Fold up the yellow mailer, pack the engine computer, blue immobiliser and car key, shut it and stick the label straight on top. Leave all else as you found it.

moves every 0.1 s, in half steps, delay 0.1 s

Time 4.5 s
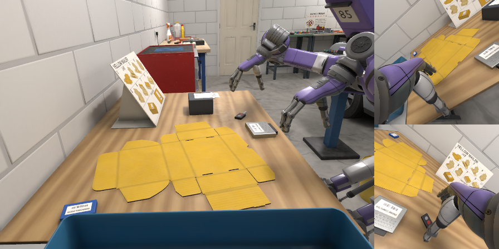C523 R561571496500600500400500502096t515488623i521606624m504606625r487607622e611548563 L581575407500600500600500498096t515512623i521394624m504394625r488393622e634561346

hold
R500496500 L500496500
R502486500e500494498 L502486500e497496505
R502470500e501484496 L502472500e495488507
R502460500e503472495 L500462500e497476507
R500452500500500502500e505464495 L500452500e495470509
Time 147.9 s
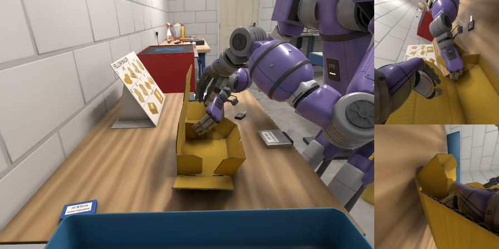C523 R509597452429570494510502401000t514540623i521552626m502550624r488548621e578561541 L514562434454589491522502403012t515467625i521439626m504440626r488440622e583554364

L455502534
L439500512
L434498503
L436498503r499499500
L434496503500500500500
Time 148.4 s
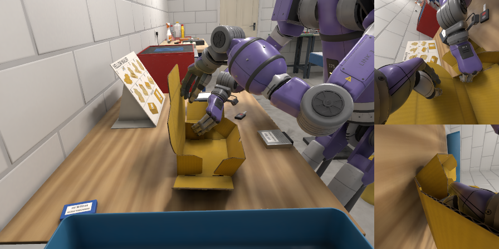C523 R509597452429570494510502401000t514540623i521552626m502550624r488548621e578561541 L501562441455588489525500403012t515467625i521439626m504440626r488440621e572552374

L460496490
L514496463501500496500
L561498441501500494500
L576498433503500491500r500499500
L573500427502500489500
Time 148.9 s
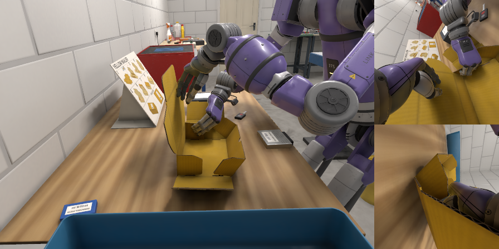C523 R509597452429570494510502401000t514540623i521552626m502550624r488548621e578561541 L503561433457590489525500403012t515467625i521439626m504440626r487439621e572550371

L558504421504498485500e555504442
L544510414503498483500
L531516406505498479500r500501500
L522518401505496479500
L518518400507496479500
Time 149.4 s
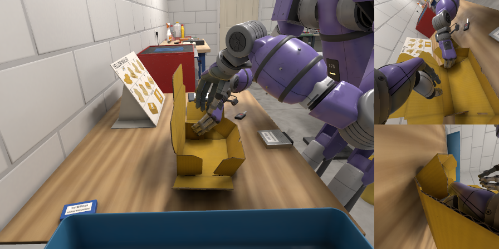C523 R509597452429570494510502401000t514540623i521552626m502550624r488548621e578561541 L516563411470595492526500404012t515467625i521439626m504440626r487439621e586550356

L516514416505498481500
L507508456
hold
L498502500
hold
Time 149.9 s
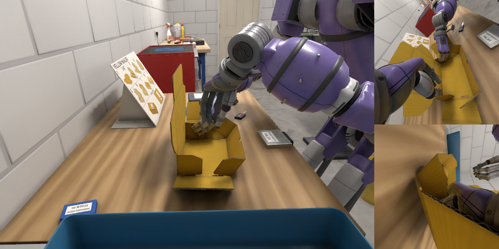C523 R509597452429570494510502401000t514540623i521552626m502550624r488548621e578561541 L519565397480598494528500404012t515467625i521439626m504440626r487439621e593547348

L494500489502494498500t500504500i500496500m500496500r500496500
L484500466503484493500t500510500i500491500m500490500r500490500
L477500445507476491500t500515500i500486500m500486500r500485500
L475502437509474490500t500517500i500484500m500484500r500484500
L476502439507474491500t500517500i500483500m500483500r500485500
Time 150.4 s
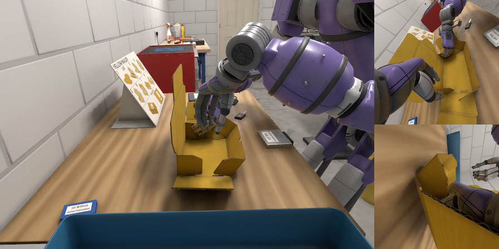C523 R509597452429570494510502401000t514540623i521552626m502550624r488548621e578561541 L517565391484599495537501407031t515476625i521430626m504430626r487429621e593546347

L476500439507474491500t500517499i500483499m500483499r500483500
L476500439507472491500t500518499i500483499m500483499r500483500
Rt506541474i498472484m503488493 L478500441507472493500t500518499i500484499m500483499r500482500
L480502442507472493500t500514499m501486500r500490500
L485506448507474495500i500494500r500492500
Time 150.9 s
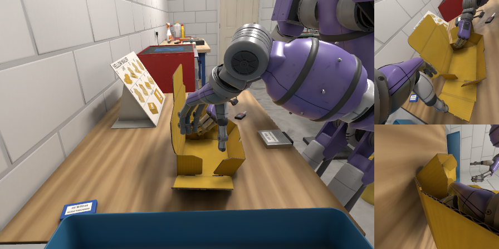C523 R509597452429570494510502401000t515540623i521552626m503550624r488548621e578561541 L511565375493600499559503419088t515504624i521402625m503402625r487402622e594543345

Rm500490495r500497498 L492508455505474495500i500496499
L500512462504472497500m500499500
Rm498491495 L505512467504472499500
L512516476504472501500
L517518479505472503500
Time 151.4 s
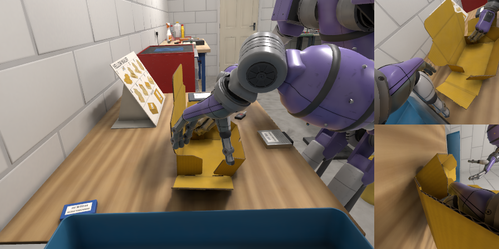C523 R509597452429570494510502401000t515540623i521552626m504550625r487549620e578561541 L510567363496600504578505438096t515512623i521394624m504394625r487393622e598543343

Rm502489493r501497499 L519520479503472504500
L519520479502472502500
L519520481502472502500
L519520481504472501500
L519520481505472503500
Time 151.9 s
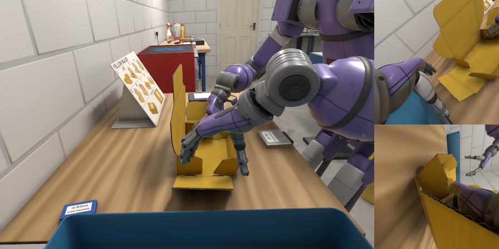C523 R509597452429570494510502401000t514540623i520552626m502550624r488549621e578561541 L516572358492600505591509461096t515512623i521394624m504394625r487393622e610545341

L519520483503472504500
L522524484503472504500e542516507
L523530490502472502500
Rm503488493 L526540500502474502500
L527546506503476504500
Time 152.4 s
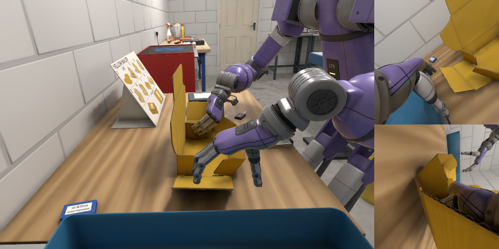C523 R509597452429570494510502401000t514540623i520552626m502550624r488549621e578561541 L521578354488599505598513485096t515512623i521394624m504394625r487393622e622549342

Rm502489494 L528552510503476506500
Rm499491495 L522550509503480504500
L511546506502488502500
L502544502502494502500
Rm502489494 L500544500
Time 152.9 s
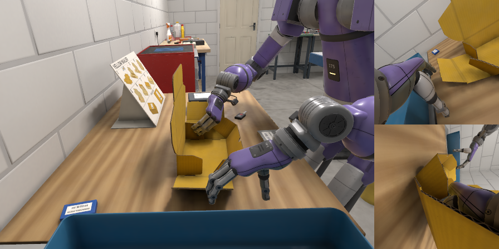C523 R509597452429570494510502401000t514540623i520552626m503550625r488549621e578561541 L527590356484599506599516502096t515512623i521394624m504394625r487393622e632556348

L500536502502500502500
L498520502500500502500
L498506500
Rm500490495
hold
hold
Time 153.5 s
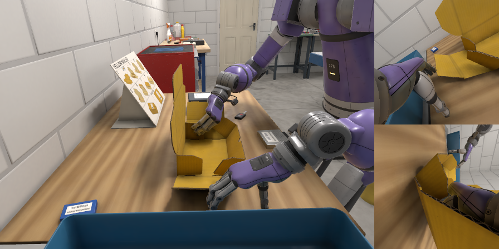C523 R509597452429570494510502401000t514540623i520552626m505551625r488549621e578561541 L527597356482598506598517503096t515512623i521394624m504394625r487393622e633558351

hold
L496500499
hold
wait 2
L498496514508502501500
L497490529515506504500
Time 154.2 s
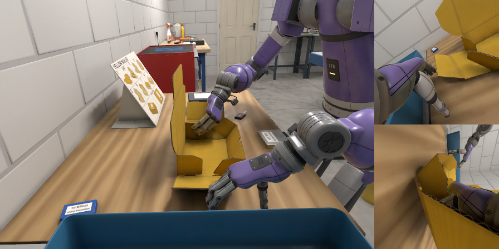C523 R509597452429570494510502401000t514540623i520552626m505551625r488549621e578561541 L527596357482598507598518503096t515512623i521394624m504394625r487393622e633558350

L498482535515508506500
L500476535513506506500
L502472536510504509500
L502468538506502509500
L503470544502500510500i501502501
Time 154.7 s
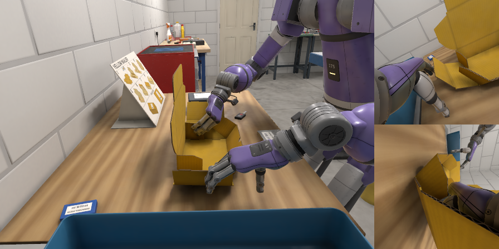C523 R509597452429570494510502401000t514540623i520552626m505551625r488549621e578561541 L527590366477595519597524501096t515512623i521393624m504394625r487393622e634558351

L502470546495500509500
L503476552491498508500
L501480555491498506500i500501500
L501484555489496506500
L503484552488496504500i500501500
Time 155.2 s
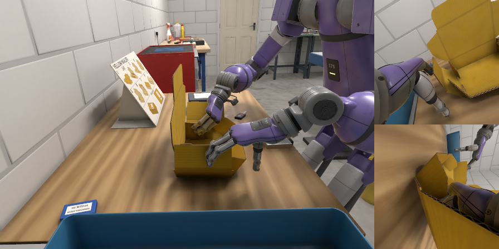C523 R509597452429570494510502401000t514540623i520552626m505551625r488549621e578561541 L527584378470594514595530501096t515512623i521395624m504394625r487393622e636563357

L501492532492498503500i500502500
Li500503501
L498500500i500504501
Li500505502
L499502504500500498500i500505502
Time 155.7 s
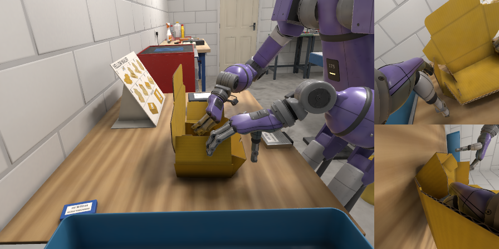C523 R509597452429570494510502401000t514540623i520552626m505551625r488549621e578561541 L528581384467594508594533501096t515512623i521398625m504394625r487393622e635567363

L502502522494498499500i501505501
L505502544490498500500
L505504552488496500500
L502506550488496498500
L503510542489498498500i501503501
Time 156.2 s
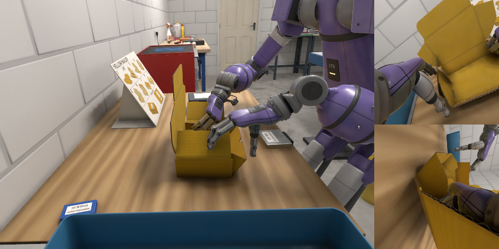C523 R509597452429570494510502401000t514540623i520552626m505551625r488549621e578561541 L529581393467594501594533501096t515512623i521402626m504394625r487393622e634571369

L502512536494498499500
L501516530498500498500
L500516524499500496500
L501518518
Rt507541475m500489494r501496498 L500518514i502504501
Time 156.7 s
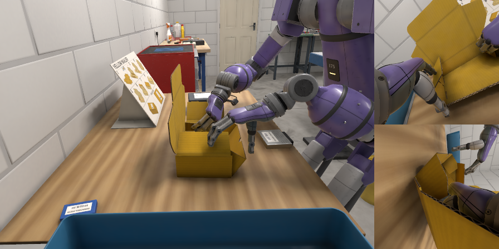C523 R509597452429570494510502401000t514540623i520552626m505551625r488549621e578561541 L529584400468595496595532502096t515512623i520402626m504394625r487393622e633575378

L500518510
L499518508
L499518506i503505501
hold
hold
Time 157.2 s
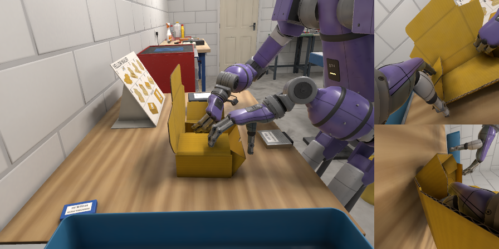C523 R509597452429570494510502401000t514540623i520552626m504550625r488549621e578561541 L530585402467594496594533502096t515512623i518400625m504394625r487393622e634575380

Li505507502
Li505508502
L498518502500504502500
L499522504502504510500i506508502
L499524504502504514500i506508502
L499524504500502514500
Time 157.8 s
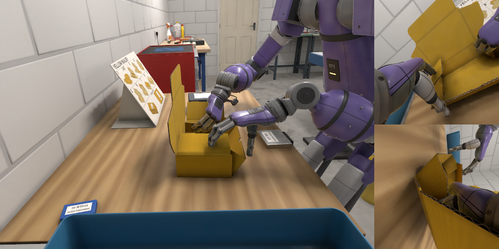C523 R509597452429570494510502401000t514540623i520552626m504550625r488549621e578561541 L529586402460591497591540502096t515512623i519401626m504394625r487393622e638575381

L499520504501502508500
hold
L497514505i505509502
L497514505499504494500
Lt502494501i505515503
Lt504482502
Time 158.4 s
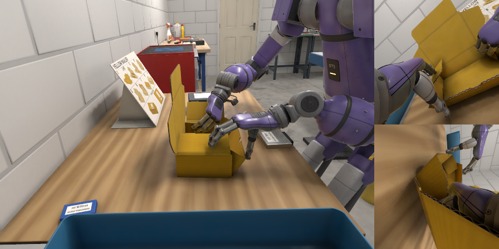C523 R509597452429570494510502401000t515540623i520552626m504550625r488549621e578561541 L529588401453588497588547503096t515512623i520400626m504394625r487393622e643574383

Lt504478501
Lt504476499
Lt504469496
Lt506464491
Lt506467490i501510502
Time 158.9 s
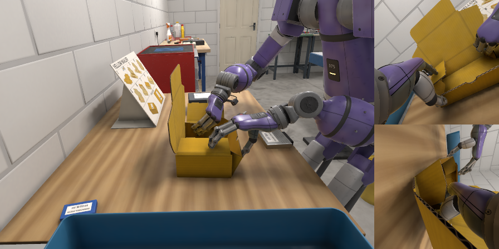C523 R509597452429570494510502401000t515540623i520552626m504550625r488549621e578561541 L529589402454589497589546502072t518486624i524406627m504394625r487393622e643574382

Lt504481494
Lt500502503
Lt497525508
hold
Lt495529502
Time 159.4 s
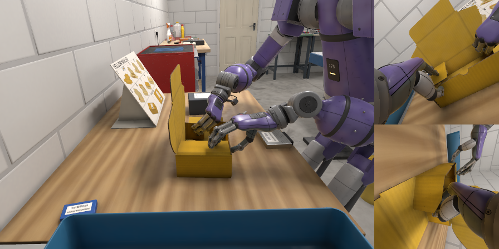C523 R509597452429570494510502401000t515540623i520552626m504550625r488549621e578561541 L529589402454589498589546501054t522471623i525410628m504394625r487393622e642574382

Lt498510500
Lt500499499
L500508498t501492499
L499512496
L499516494t501497500
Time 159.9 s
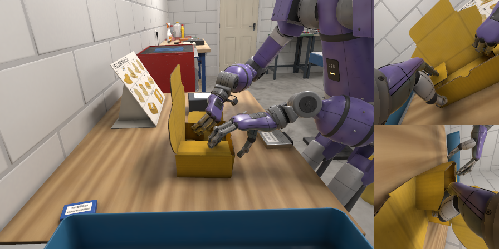C523 R509597452429570494510502401000t515540623i520552626m504550625r488549621e578561541 L529589402454589498589546501071t519488625i525411629m504394625r487393622e642574382

L497516494
L497516494t500499500
L497514494
hold
hold
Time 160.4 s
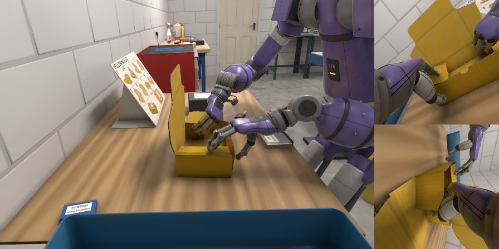C523 R509597452429570494510502401000t514540623i520552626m504550625r488549621e578561541 L529591402454589498589546501068t519485625i526411629m504394625r487393622e643574382

hold
Lt501490500
hold
Lt501492500
hold
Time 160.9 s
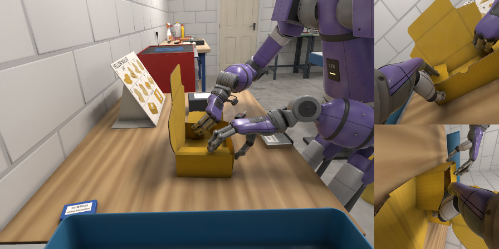C523 R509597452429570494510502401000t515540623i520552626m504550625r488549621e578561541 L529591402454589498589546501060t520478625i526411629m504394625r487393622e643574382

Lt500498500
Lt500497500
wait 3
Rt508540475i498471483r500497499 L497510496
L497512496
L495514497
L495514497
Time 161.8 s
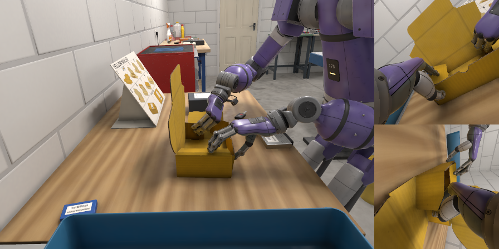C523 R509597452429570494510502401000t515540623i520552626m504550625r488549621e578561541 L529592402454589498589546501057t520475625i526411629m504394625r487393622e643574382

L495516497
L493516497
L493516497
Lm500502501
Li500501500r500502501
